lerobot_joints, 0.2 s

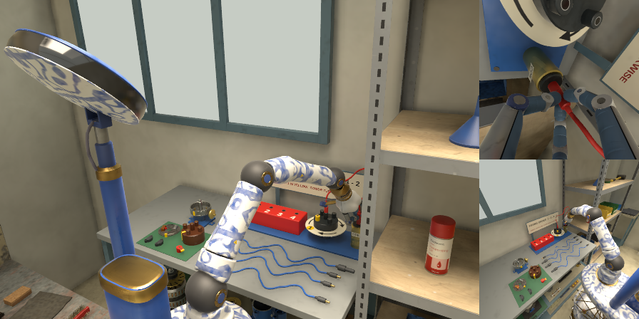R joints 6 37 -18 78 19 31 -16, 712 -212 141, 56 -20 -81, 78 -19 59, 9, tips 0 -5 141, 11 10 145, -14 10 145. Torso joints 479. Base. Camera -582 -554 879, 78 52 -36, 53 -84 -5
{"j1.pos": 6.1, "j2.pos": 37.3, "j3.pos": -18.3, "j4.pos": 77.7, "j5.pos": 19.2, "j6.pos": 31.0, "j7.pos": -16.1, "grip.pos": 6, "thumb_x.pos": 0.0, "thumb_y.pos": -5.5, "thumb_z.pos": 141.3, "index_x.pos": 10.7, "index_y.pos": 9.7, "index_z.pos": 144.9, "middle_x.pos": -14.2, "middle_y.pos": 10.1, "middle_z.pos": 145.2, "t1.pos": 479.3, "forward.pos": 0.0, "left.pos": 0.0, "turn_left.pos": 0.0}

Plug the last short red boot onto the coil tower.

{"j1.pos": 6.1, "j2.pos": 37.7, "j3.pos": -18.4, "j4.pos": 76.6, "j5.pos": 18.9, "j6.pos": 32.8, "j7.pos": -15.7, "grip.pos": 9, "thumb_x.pos": 0.0, "thumb_y.pos": 6.5, "thumb_z.pos": 133.3, "index_x.pos": -13.3, "index_y.pos": -7.3, "index_z.pos": 126.9, "middle_x.pos": 11.8, "middle_y.pos": -5.9, "middle_z.pos": 127.2, "t1.pos": 478.6, "forward.pos": 0.0, "left.pos": 0.2, "turn_left.pos": 0.0}
